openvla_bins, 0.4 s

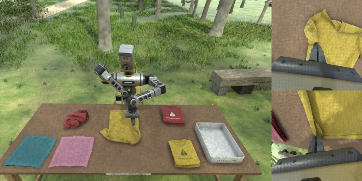R -14 169 1609, 43 75 50, -90 37 23, 4. L -19 274 1356, 6 93 37, -99 2 11, 3. Base. Camera 1803, 2 -84 -54

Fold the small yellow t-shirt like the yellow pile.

114 133 132 130 145 101 11 92 145 139 130 164 130 0 128 128 128
